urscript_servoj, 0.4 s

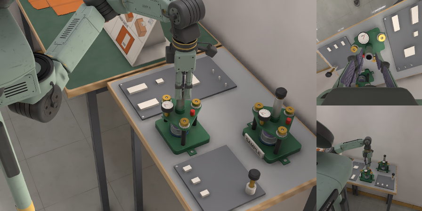R joints -36 108 63 110 -117 -107 123, 593 -162 182, 0 0 -100, 44 90 0, 33. Torso joints 591. Base. Camera 64 -927 1005, 37 62 -69, 86 -50 1
servoj([-0.6203, 1.8789, 1.1055, 1.9211, -2.0378, -1.8716, 2.1521])
rq_move(184)
set_torso([0.591])
set_base([0.000, 0.000, 0.0000])

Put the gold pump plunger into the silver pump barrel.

servoj([-0.5003, 1.9663, 1.0999, 1.7576, -2.0757, -1.9180, 2.1551])
rq_move(167)
